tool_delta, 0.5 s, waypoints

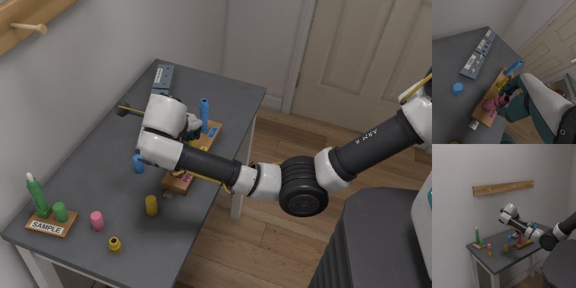R -58 710 690, 0 100 0, 27 0 96, 19, tips 15 29 124, 24 64 125, 6 63 125, -10 43 56, -22 42 51. Base. Camera 833, 4 71 71, 100 -5 0

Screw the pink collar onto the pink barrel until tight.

R500500500500500500507t500495501i500505500m500505500r500500499l501499500 B500500500
